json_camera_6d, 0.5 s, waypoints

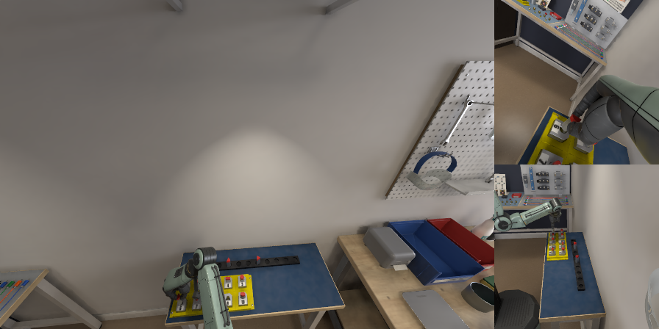R -290 561 701, -4 89 45, -100 -3 -3, 0, tips 20 43 148, 22 68 150, 8 54 76, -13 52 67. Base. Head -5 31. Camera 921, 0 -85 -52
{"arm": {"position": [-0.290, 0.561, 0.701], "rotation": [0.011, 0.446, -0.895, -0.999, -0.030, -0.027], "gripper": 0.000, "thumb": [0.020, 0.043, 0.148], "index": [0.022, 0.068, 0.150], "middle": [0.008, 0.054, 0.076], "ring": [-0.013, 0.052, 0.067]}, "base": [0.000, 0.000, 0.000], "head": [-0.079, 0.549]}

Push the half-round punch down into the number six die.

{"arm": {"position": [-0.290, 0.571, 0.707], "rotation": [0.034, 0.446, -0.894, -0.999, -0.018, -0.046], "gripper": 0.000, "thumb": [0.023, 0.052, 0.145], "index": [0.023, 0.059, 0.147], "middle": [0.008, 0.053, 0.076], "ring": [-0.013, 0.052, 0.067]}, "base": [0.000, 0.000, 0.000], "head": [-0.079, 0.549]}
